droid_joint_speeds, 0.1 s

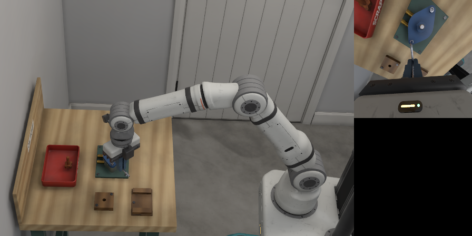R joints -7 33 79 0 68 -129, 659 77 80, -1 0 -100, -69 -72 1, 4. Torso joints 374. Camera 493 1197 1427, 1 -71 -70, -99 -10 9

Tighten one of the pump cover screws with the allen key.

[-0.02, 0.04, -0.06, 0.00, 0.00, 0.46, 1.00, 0.000]
